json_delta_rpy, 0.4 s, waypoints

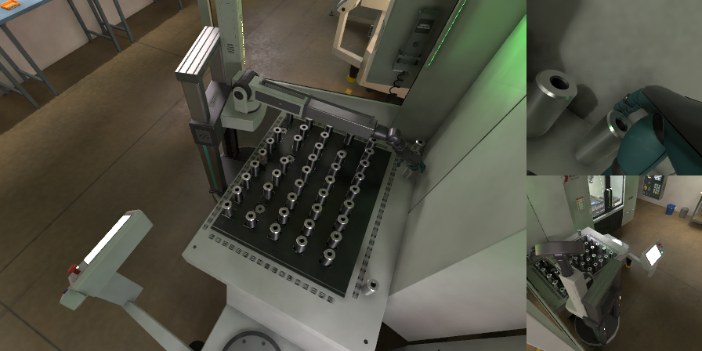R 986 -197 62, 21 -7 -97, 93 -28 22, 93, tips 15 -8 122, 24 102 119, 7 103 123, -9 32 78, -18 32 70. Base. Camera 407 -1179 1216, -12 55 -83, 98 22 0

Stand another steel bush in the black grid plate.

{"arm": {"position": {"x": -0.2, "y": 0.1, "z": -5.8}, "grip": 0.89, "thumb": {"thumb_x": 0.1, "thumb_y": 12.1, "thumb_z": 2.0}, "index": {"index_x": -0.1, "index_y": -3.7, "index_z": 1.5}, "middle": {"middle_x": 0.0, "middle_y": -6.5, "middle_z": 1.5}, "ring": {"ring_x": 0.0, "ring_y": -0.5, "ring_z": -2.1}, "little": {"little_x": 0.5, "little_y": -0.1, "little_z": -0.8}}, "base": {"forward": 0.4, "left": 0.0, "turn_left": 0.0}}
